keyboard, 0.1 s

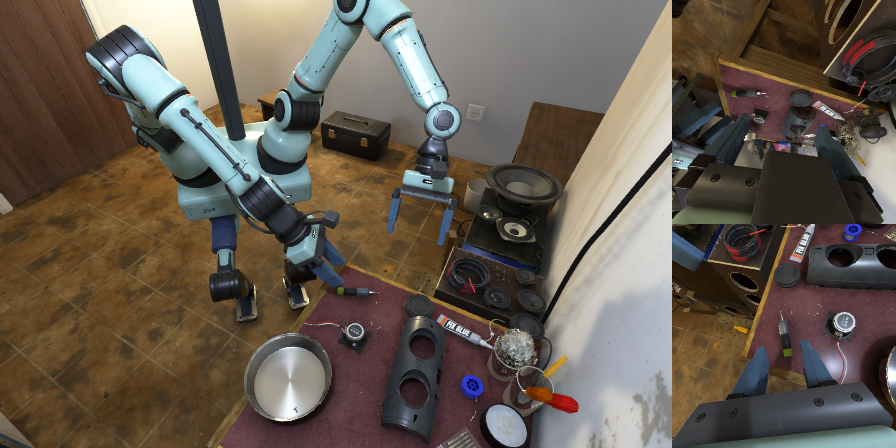R -4 548 456, 58 82 -5, -8 -1 -100, 45. L 163 487 505, -19 84 -51, 94 0 -35, 94. Camera 624, 0 67 74, 100 1 0

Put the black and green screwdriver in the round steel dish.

-
